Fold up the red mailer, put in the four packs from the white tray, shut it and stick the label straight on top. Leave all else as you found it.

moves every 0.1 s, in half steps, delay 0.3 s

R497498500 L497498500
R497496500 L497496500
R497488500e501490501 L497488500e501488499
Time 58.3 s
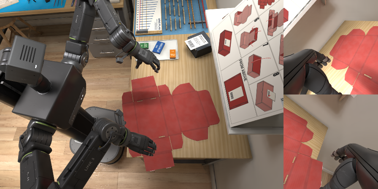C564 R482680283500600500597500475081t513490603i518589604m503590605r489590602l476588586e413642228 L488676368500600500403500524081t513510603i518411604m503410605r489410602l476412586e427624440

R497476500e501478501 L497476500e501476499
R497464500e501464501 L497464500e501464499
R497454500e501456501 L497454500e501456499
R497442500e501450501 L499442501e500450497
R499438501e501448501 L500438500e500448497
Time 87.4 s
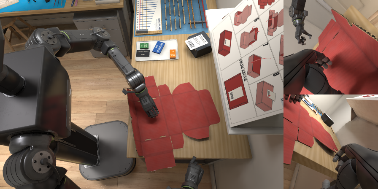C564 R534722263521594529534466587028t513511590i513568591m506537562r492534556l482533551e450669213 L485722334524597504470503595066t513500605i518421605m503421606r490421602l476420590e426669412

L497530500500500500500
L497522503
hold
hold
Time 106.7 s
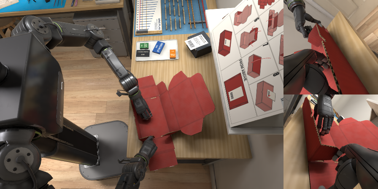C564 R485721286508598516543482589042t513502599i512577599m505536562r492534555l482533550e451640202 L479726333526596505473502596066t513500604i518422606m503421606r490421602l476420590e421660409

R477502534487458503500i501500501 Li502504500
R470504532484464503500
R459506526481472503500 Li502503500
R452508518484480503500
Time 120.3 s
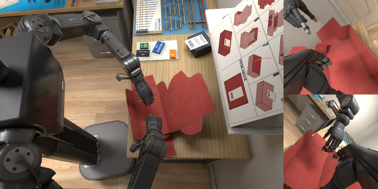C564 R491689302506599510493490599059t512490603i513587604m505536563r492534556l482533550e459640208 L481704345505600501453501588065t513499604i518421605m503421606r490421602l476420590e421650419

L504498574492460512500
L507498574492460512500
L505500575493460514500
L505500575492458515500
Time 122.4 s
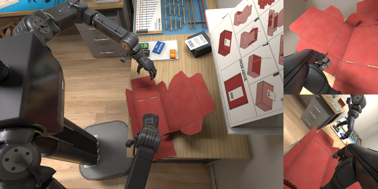C564 R489689303509600502493499600060t512490603i513587604m505536563r492534556l482533550e461640211 L484703376489598486412496547066t513500605i518421605m503421606r490421602l476420590e407639430

Lt500508499i496492499m501535476r501535484l504531500
Lt500508498i496492498m502532465r502539464l506546481
Lt500506499i498495499m500517470r502526462l504536461
Li498498499m500506485r501510472l502515464
Lm501502494l499500481
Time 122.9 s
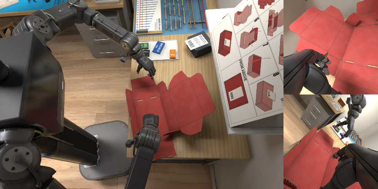C564 R489689303509600502493499600060t512490603i513587604m505536563r492534556l482533550e461640210 L484703376489598486412496547060t513506604i515414605m505452589r490449592l479442593e407639430

Lm501501495r500500496l500499493
Lr500500498l500499497
Li500497499m500500498
hold
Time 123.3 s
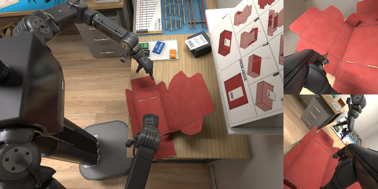C564 R489689303509600502493499600060t512490603i513587604m505536563r492534556l482533550e461640210 L484703376489598486412496547059t513510603i513414605m505463566r491467557l482468553e407639430

hold
hold
hold
R487532522501498492500t500505501i500495501 L508504503497492508500t500492501i500505502
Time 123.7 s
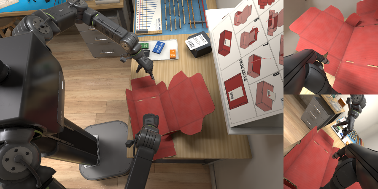C564 R489689303509600502493499600060t512490603i513587604m505536563r492534556l482533550e461640210 L484703376489598486412496547060t513510603i513412604m505463562r492467556l482467551e407639430

R475566544503496482500t500510501i500489501 L517508507493486517500t500491500i500510498
R468590558503494476500t500507501i500495501 L525514510490482522500t500492498i500511495
R470594556503494476500t500505500i500499499 L526518512490480522500t500494494i500505495
R476592542501496480500t500504500i500499499e482556537 L525520513490480522500t500494499i500503501l500500499
R483588526502498487500e484544530 L523520511489480521500t501485499i501513500m500500498r500500498l500500498
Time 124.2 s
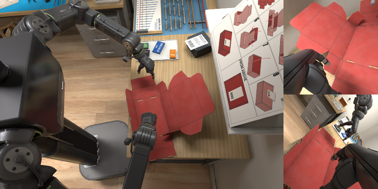C564 R487696307515599502491499600048t513497605i513579606m505536563r492534556l482533550e461643213 L485704377483597483410492542048t513502604i513421605m505463562r492467556l482467551e408640430

R489586512t500504500i500497500m500500499e484534525 L523518511489480521500t498500498i500501498m500501500r500499500l501500500
R494582502t501514500i501487501m500500498r500500498l501500498e486528520 L525520513492480521500t499504497m500500501
R497570500500500497500t500501500i500499500m500500499r500500499l501500500e489522518 L526520512492480521500m500500501r500500501
R499556499t500497500 L526520512492480521500t501503499i500497499
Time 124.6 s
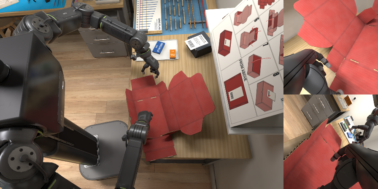C564 R484713314525597504489499599043t513501605i513577605m505536563r492534556l482533550e458653220 L490708379473592473407482532031t513491601i513431602m505463562r492467555l482467549e413643427

R499542499m500500501r500500501l500500501 L523520511490480522500
R497532497i500503500 L522520513490480522500t499500500
R497520500 L522520513490480522500t500500499
L525522513492480521500t500500499
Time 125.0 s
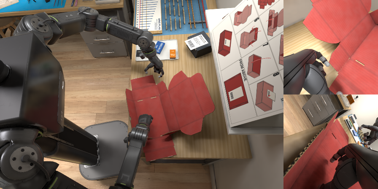C564 R484725315526597504489499599039t513504605i513575605m505536562r492534555l483533550e456658223 L494711381464586464407470522041t513498599i513424599m505464563r492466556l482467550e419646423

R502516496 L529522512492480521500t501500500
Rt503501500 L526522512492480521500
Rt504501500 L518514508
hold
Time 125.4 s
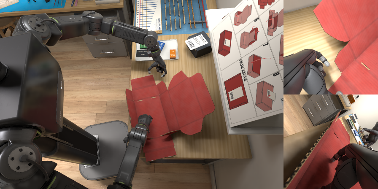C564 R483726315526596504489499599042t510501604i512576605m505537562r492534556l482533550e455659224 L498715383458578454410459513041t513497598i513424599m505464563r492466556l482467550e425648418

Ri501501500
Rt504501501
Rt505502501
Ri502501500
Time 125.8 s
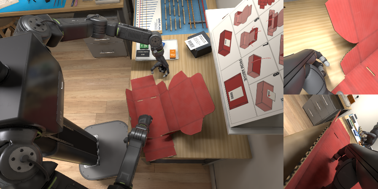C564 R483726315526596504489499599042t511501604i512576605m505537562r492534556l482533550e455659224 L501717384456573448412452508041t513497599i513424599m505464563r492466556l482467550e430650414

hold
L501500499
Rt505502501i501501500
hold
Rt506502501 L501498499
hold
Ri501502500
hold
Rt506503500 L501502483
R499520496 L501508456e507502493
Rt507503500 L498510435503500500500
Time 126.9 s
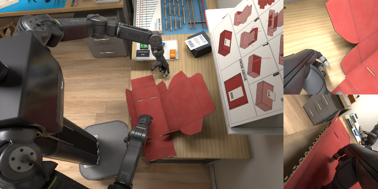C564 R483726315526596503489500599042t512502605i513576605m505537562r492534556l482533550e455659224 L501717384456573448412453508041t513497599i513424599m505464563r492466556l482467550e430650414

R499520496499500501500 L496506432510502496500
L488498444519506491500
Rt507503501 L481488463528510486500
R500520497i501501501 L473484476534514484500
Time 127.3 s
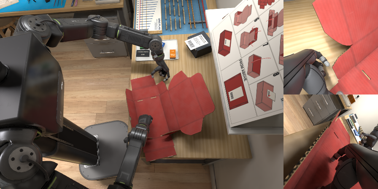C564 R483726315527596504489499599042t512502604i513576605m505537562r492534556l482533550e455659224 L501718377456574449412453507041t513497599i513424599m505464563r492466556l482467550e431650413

L470482481537516481500
Rt508504501 L466480477534514478500
L459480469533512474500
Rt505504501 L457484460529510469500i500501501
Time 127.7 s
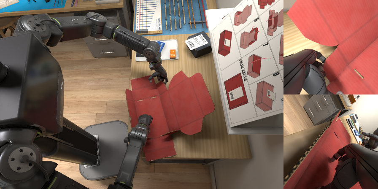C564 R483726315526596504488500599042t512501604i512576605m505537562r492534556l482533550e455659225 L498717371460585466409459505042t513497599i513423599m505464563r492466556l482467550e429649415

Rt502507500i500495500m500500499r500500499l500500499 L461490449526508466500
Rt502513500i501489500m500500497r500500497l500500498 L471498440522506465500i501502501
Rt502518500i502484500 L483506435519504464500i501502500
Rt503516500i502486500m500500497l501500498 L496514432513504467500
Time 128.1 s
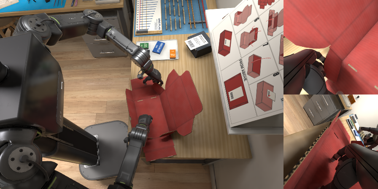C564 R483726315526596504488499599042t511502605i512576606m505537562r492534556l482533550e455659225 L491714366474596487403474505042t513497599i512422599m505464563r492466556l482467550e424648419

Rt503512500i502490500m500500497r500500498l501500498 L507520435509502471500i501501500
Rt503507500i501493500r500500498 L518526442506502476500
Rt503505501i501495501m500500497r500500498l500500498 L527530452503500482500i501500500
Rt503503501i501497501r500501498 L531534462499500487500i501499500
